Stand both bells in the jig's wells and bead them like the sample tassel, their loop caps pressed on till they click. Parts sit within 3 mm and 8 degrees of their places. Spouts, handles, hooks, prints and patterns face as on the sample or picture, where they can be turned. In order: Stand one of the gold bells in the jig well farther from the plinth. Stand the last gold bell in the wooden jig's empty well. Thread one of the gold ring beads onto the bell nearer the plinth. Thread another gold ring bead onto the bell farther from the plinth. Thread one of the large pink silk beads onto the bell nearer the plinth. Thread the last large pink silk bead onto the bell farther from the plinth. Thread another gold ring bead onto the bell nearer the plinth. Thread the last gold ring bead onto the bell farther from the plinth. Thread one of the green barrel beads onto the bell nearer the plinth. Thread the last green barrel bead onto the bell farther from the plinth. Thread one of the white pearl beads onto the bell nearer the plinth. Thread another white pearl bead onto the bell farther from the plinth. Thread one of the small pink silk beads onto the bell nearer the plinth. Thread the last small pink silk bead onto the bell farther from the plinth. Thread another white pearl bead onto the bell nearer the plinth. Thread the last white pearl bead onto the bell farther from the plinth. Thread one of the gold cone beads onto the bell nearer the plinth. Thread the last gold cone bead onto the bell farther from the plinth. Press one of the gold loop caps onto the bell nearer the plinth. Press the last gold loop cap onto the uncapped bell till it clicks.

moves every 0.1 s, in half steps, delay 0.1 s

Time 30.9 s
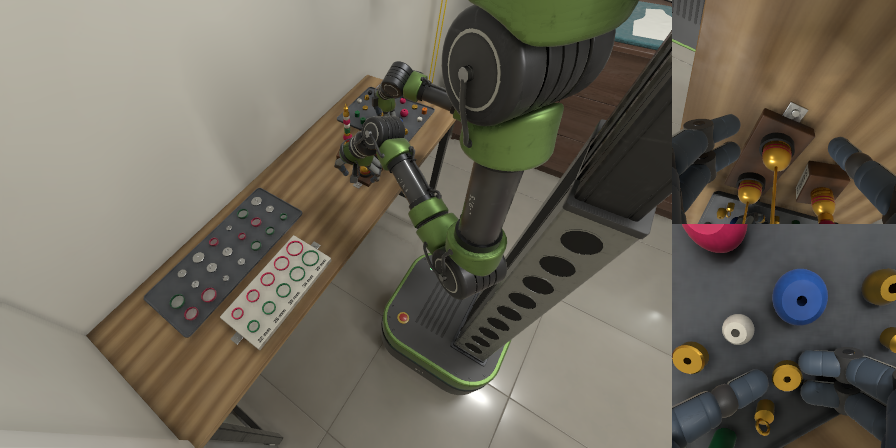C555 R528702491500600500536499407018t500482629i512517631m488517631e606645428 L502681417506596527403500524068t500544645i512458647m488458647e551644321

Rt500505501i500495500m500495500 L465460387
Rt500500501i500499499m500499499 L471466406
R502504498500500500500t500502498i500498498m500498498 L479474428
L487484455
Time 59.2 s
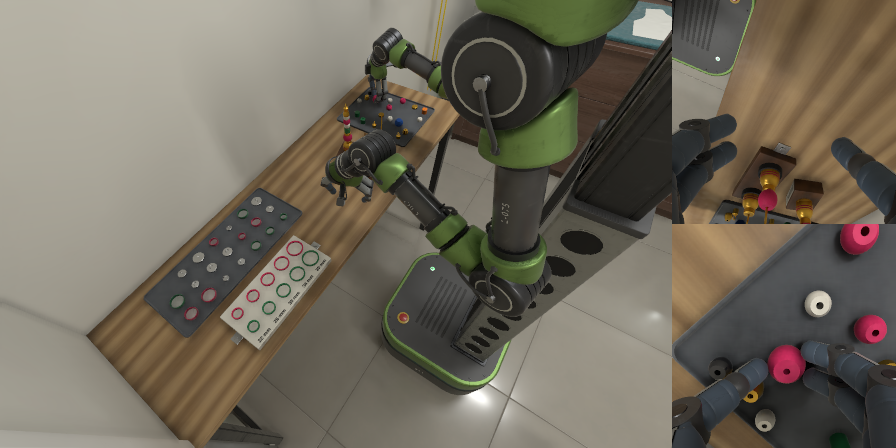C555 R523696529500600500536500407024t500480646i512521647m488521647e588640449 L495673394506596527403500524071t500545645i512457646m488457647e565640313

Rt500502499i500499500m500499500
Rt500504498i500498499m500498499
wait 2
R501478494
R501456484
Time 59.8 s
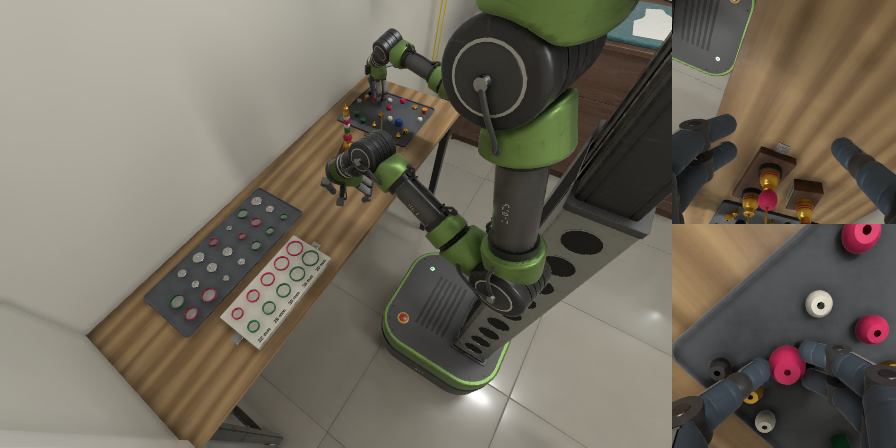C555 R523696529500600500536500407021t500482645i512519646m488520647e588640449 L495673394506596527403500524071t500545645i512457646m488457647e565640313

R501430456500496500500
R500416425500492498500
R499412394500488498500
R497414378500488500500
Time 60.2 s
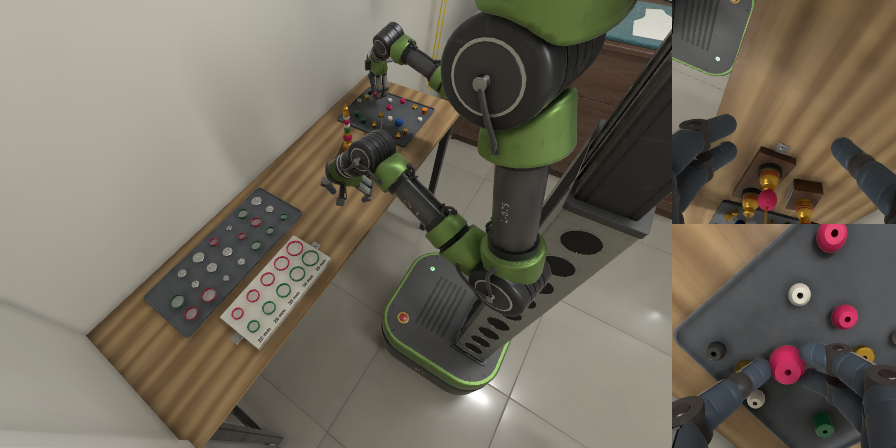C555 R523688525500600500538500407021t500482645i512519646m488520647e589641446 L495673395506596527403500524071t500545645i512457646m488457647e565640313

R499418368500488500500
R500420364498486500500
R498420364498486500500
R498420364498486500500
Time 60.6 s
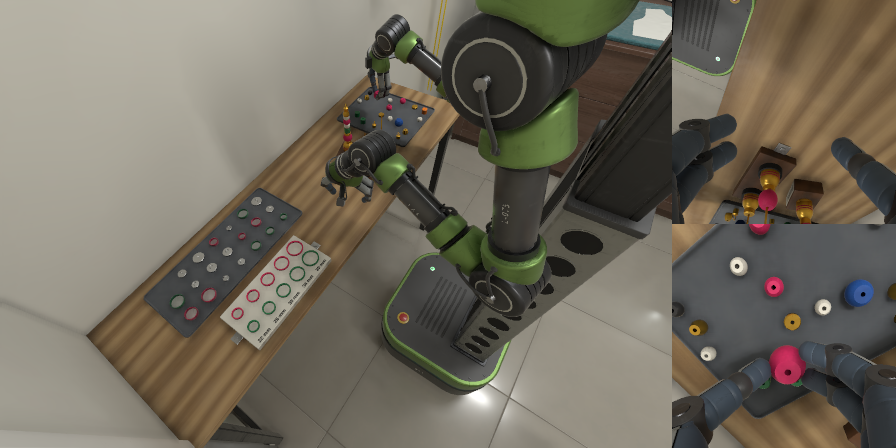C555 R523675506500600501544501410021t500482645i512520646m488520647e594644437 L495673394506596527403500524071t500545645i512457646m488457647e565640313

R498420364498486500500
R498420362498486500500
R500420362498486500500
R500420364498488500500
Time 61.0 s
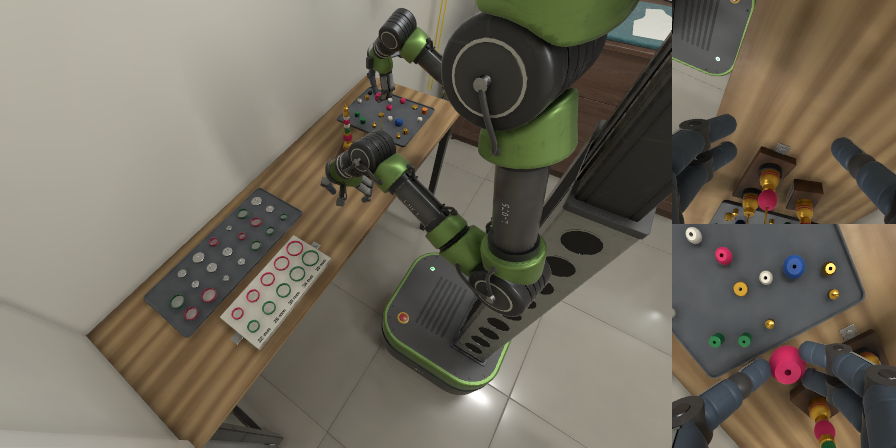C555 R522663485500600501550501414021t500482645i512520646m488520647e598645432 L495673394506596527403500524071t500545645i512457646m488457647e565640313

R500420364498488500500
R499422370498488500500
R498434388498488500500
R498448413
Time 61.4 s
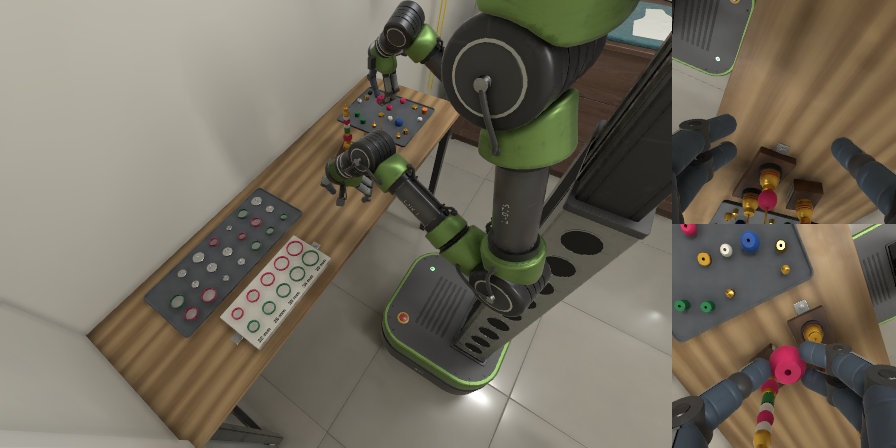C555 R521651465500600501556501417021t500482645i512520646m488520647e599645429 L495673394506596527403500524071t500545645i512457646m488457647e565640313

R499468443
R501482470
hold
hold
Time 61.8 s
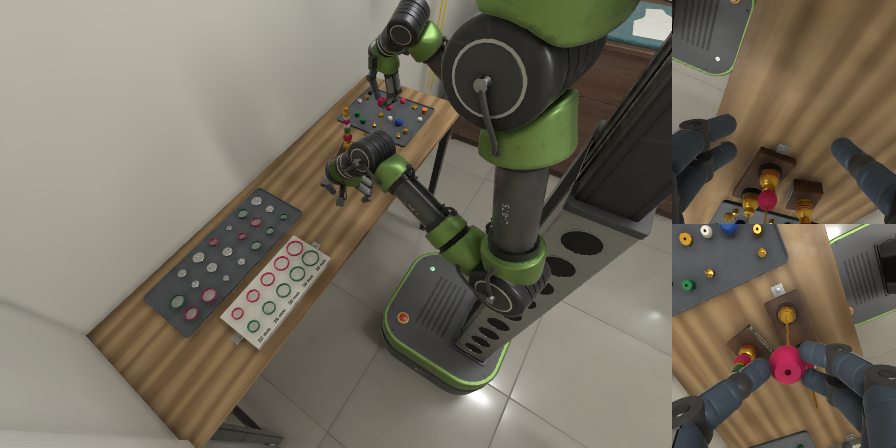C555 R521645454500600500559500419021t500482645i512520646m488520647e596644428 L495673394506596527403500524071t500545645i512457646m488457647e565640313

hold
R502516500
R502532500500498500500
R502544500
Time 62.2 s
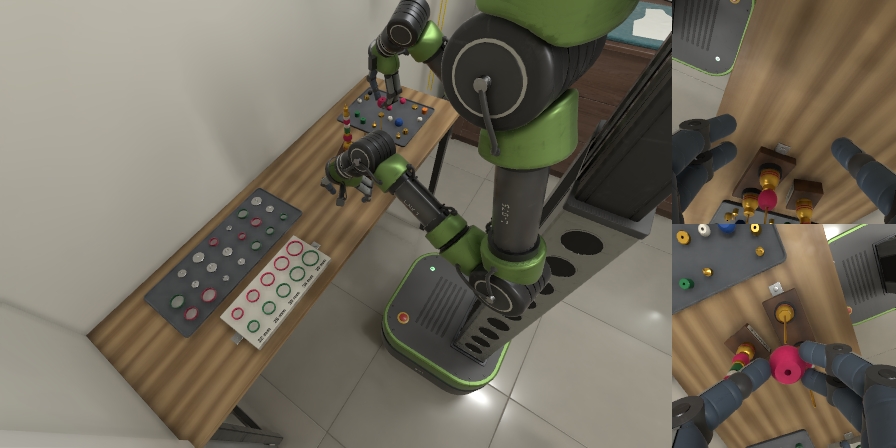C555 R521645453500600500559500419021t500482645i512520646m488520647e596644428 L495673394506596527403500524071t500545645i512457646m488457647e565640313

R502546500
R502540500
R502538500
R500546500
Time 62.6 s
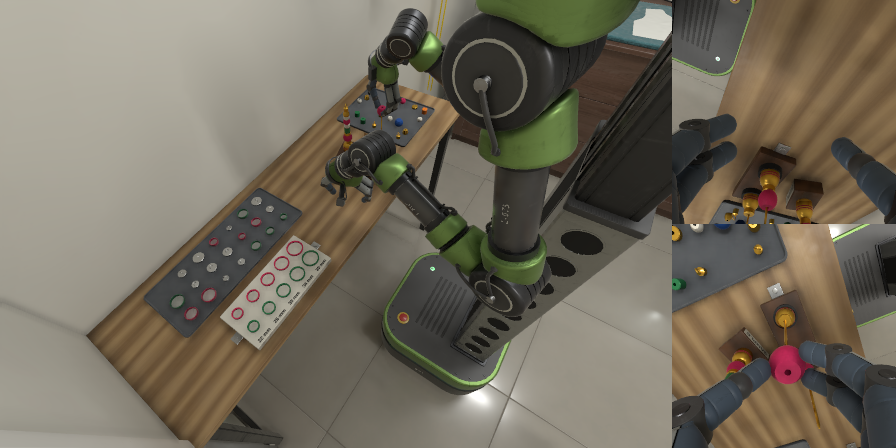C555 R521652454500600500560500420021t500482645i512520646m488520647e601645428 L495673394506596527403500524071t500545645i512457646m488457647e565640313

R502562498
R502578498
R502588498
R502594500
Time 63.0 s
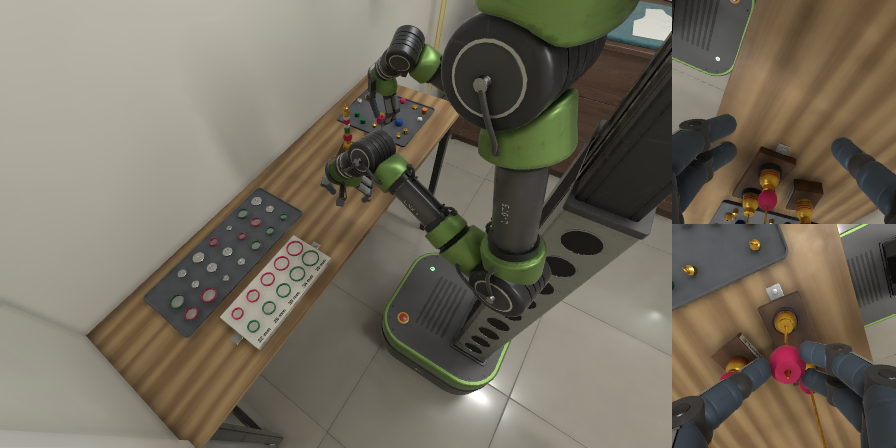C555 R521662454500600500560500420021t500482645i512520646m488520647e605645427 L495673394506596527403500524071t500545645i512457646m488457647e565640313

R502592500
R502580500
R502562498t500502499
R502540498t500501500i500499500m500499500
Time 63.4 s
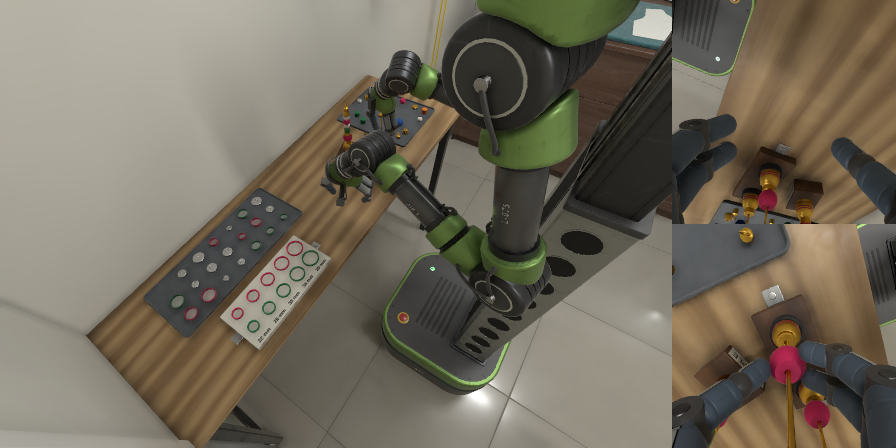C555 R521675454501600500560500420021t500482645i512520646m488520647e611645426 L495673394506596527403500524071t500545645i512457646m488457647e565640313

Rt500499500i500501500m500501500
R502510498t500498500i500502500m500502500
Rt500497500i500504500m500504500
Rt500496500i500505500m500505500
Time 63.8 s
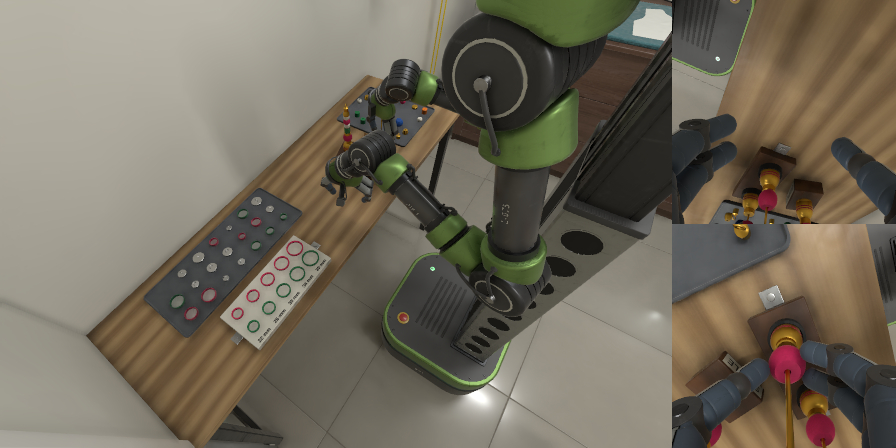C555 R521679454500600500560500420024t500480645i512521647m488521647e613645425 L495673394506596527403500524071t500545645i512457646m488457647e565640313

Rt500495500i500503500m500503500
Rm500501500
hold
Rt500498500
Rt500492502i500507502m500507502
